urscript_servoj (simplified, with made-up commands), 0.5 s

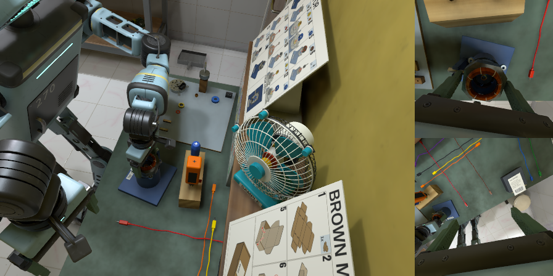R joints 150 52 -103 69 -74 116 -153, 499 -439 423, 0 -1 -100, -16 -99 0, 110. L joints 105 -5 -87 75 84 -92 75, 460 -102 123, 0 0 -100, -8 -100 0, 88. Torso joints 454. Base. Camera 728 -528 943, -11 58 -81, 95 30 9
right: servoj([2.6117, 0.9024, -1.7897, 1.1982, -1.2965, 2.0195, -2.6681])
right: rq_move(0)
left: servoj([1.8364, -0.0832, -1.5130, 1.3118, 1.4593, -1.6096, 1.3073])
left: rq_move(51)
set_torso([0.454])
set_base([0.000, 0.000, 0.0000])

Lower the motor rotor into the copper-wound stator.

right: servoj([2.6118, 0.9016, -1.7896, 1.1989, -1.2960, 2.0196, -2.6666])
left: servoj([1.9032, -0.0471, -1.4542, 1.3520, 1.5150, -1.6793, 1.3118])
